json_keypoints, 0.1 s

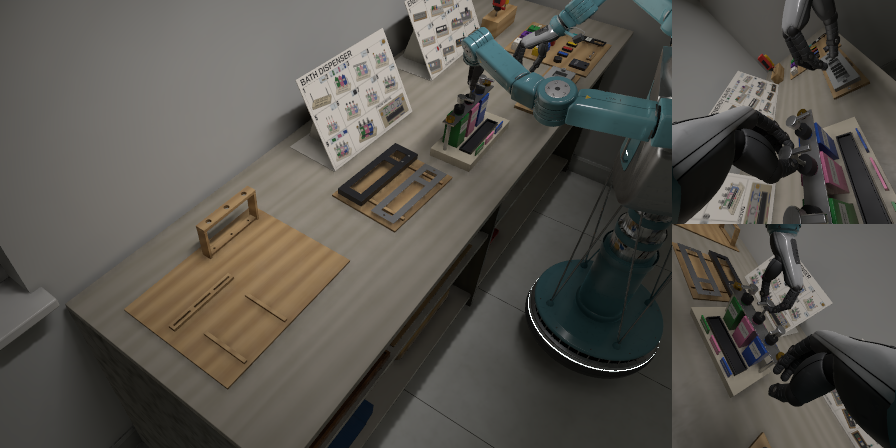R 478 -170 223, 0 0 -100, 98 20 0, 15, tips 15 32 125, 24 62 126, 6 62 126. L 613 -34 207, 1 -5 -100, -22 97 -5, 12, tips 15 -34 123, 23 -62 125, 5 -61 125. Base. Camera 377 1516 1139, 28 -64 -72, -91 -41 1
{"right": {"points": [478.4, -169.7, 343.0, 461.4, -173.0, 223.0, 495.2, -166.0, 222.9], "thumb": [14.8, 32.1, 124.8], "index": [23.8, 61.7, 125.8], "middle": [6.5, 61.5, 125.6]}, "left": {"points": [612.0, -28.1, 326.6, 610.0, -18.8, 205.9, 616.9, -50.0, 207.6], "thumb": [15.3, -34.4, 123.4], "index": [23.2, -62.2, 124.8], "middle": [5.5, -60.7, 124.8]}, "base": [0.0, 0.0, 0.000]}

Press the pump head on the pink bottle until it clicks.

{"right": {"points": [478.5, -169.7, 342.8, 461.1, -173.1, 222.8, 495.5, -166.0, 222.8], "thumb": [14.9, 31.4, 124.8], "index": [23.8, 61.8, 125.8], "middle": [6.5, 61.6, 125.6]}, "left": {"points": [612.0, -28.1, 325.7, 611.2, -24.7, 205.3, 615.5, -44.2, 206.4], "thumb": [16.7, -58.3, 113.5], "index": [21.3, -50.3, 120.6], "middle": [5.3, -48.5, 118.8]}}
